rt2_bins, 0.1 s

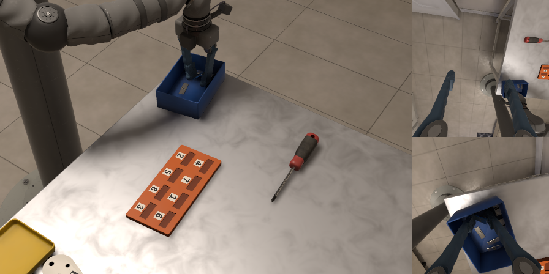R 417 242 818, 0 0 -100, 98 22 0, 26. L 540 501 1102, 0 0 -100, 21 -98 0, 124. Camera 1371 -518 1886, -53 44 -73, 65 76 -2

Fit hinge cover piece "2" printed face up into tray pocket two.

0 128 128 128 128 128 128 202 128 128 128 128 128 128 0
